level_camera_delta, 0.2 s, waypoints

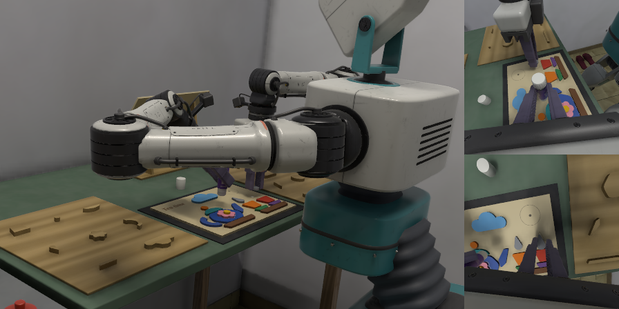R 96 427 1373, 0 100 0, 83 0 56, 19. L 16 389 1270, 52 68 51, 70 0 -71, 23. Camera 469, 2 25 97, 100 -9 0

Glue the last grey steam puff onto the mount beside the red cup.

R500508501500502500494 L500500500500500500477
